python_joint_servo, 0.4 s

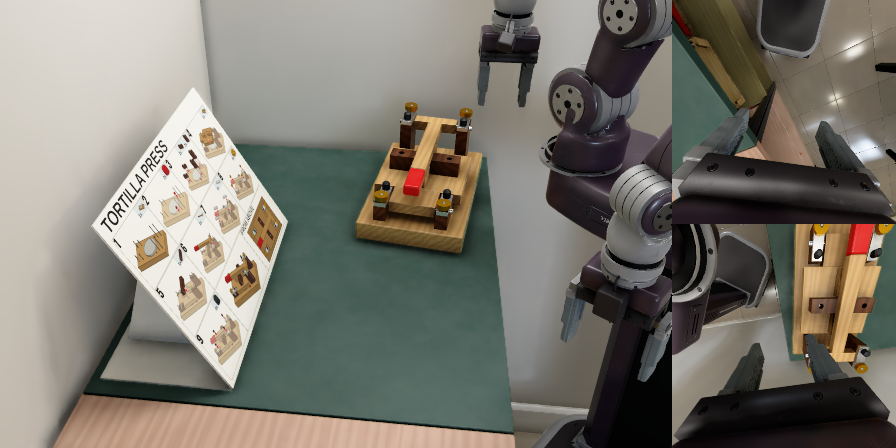R joints 104 -19 13 139 0 47 38, 15 -370 1076, 0 -1 -100, 60 -80 1, 60. L joints -31 9 38 101 0 32 31, 350 15 954, 0 0 -100, 0 100 0, 94. Torso joints 724. Base. Camera 1078 224 1602, -60 -57 -56, -68 73 -1
right.servo_j([1.823, -0.337, 0.225, 2.433, 0.005, 0.817, 0.669])
right.gripper.move(0.060)
left.servo_j([-0.541, 0.154, 0.660, 1.764, 0.000, 0.563, 0.541])
left.gripper.move(0.094)
torso.move(0.724)
base.move(0.000, 0.000, 0.000)

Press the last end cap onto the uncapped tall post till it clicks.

right.servo_j([1.823, -0.330, 0.211, 2.442, 0.005, 0.821, 0.669])
left.servo_j([-0.540, 0.154, 0.660, 1.765, 0.001, 0.562, 0.539])
